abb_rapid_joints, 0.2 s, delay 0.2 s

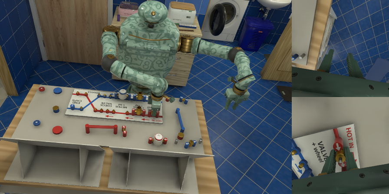R joints 104 -2 -98 74 -116 99 -45, 500 69 57, 0 1 -100, 100 1 0, 22. L joints 121 67 -100 82 139 -123 64, 512 478 173, -1 1 -100, -12 99 1, 34. Torso joints 253. Base. Camera 1433 -48 1045, -73 5 -68, -4 99 11
T_ROB_R: MoveAbsJ [103.5,-1.8,-97.7,74.4,-116.1,99.5,-45.2], vmax, fine, tool0;
T_ROB_R: g_MoveTo 22.1;
T_ROB_L: MoveAbsJ [121.1,67.5,-100.5,82.2,138.8,-123.2,64.2], vmax, fine, tool0;
T_ROB_L: g_MoveTo 34.3;
Set_torso [252.7];
Set_base [0.0,0.0,0.0];

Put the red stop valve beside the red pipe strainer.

T_ROB_R: MoveAbsJ [103.6,-2.1,-97.6,73.5,-115.6,99.9,-46.1], vmax, fine, tool0;
T_ROB_R: g_MoveTo 37.1;
T_ROB_L: MoveAbsJ [121.0,67.4,-100.5,82.2,138.7,-123.1,64.1], vmax, fine, tool0;
Set_base [0.0,-0.1,0.0];
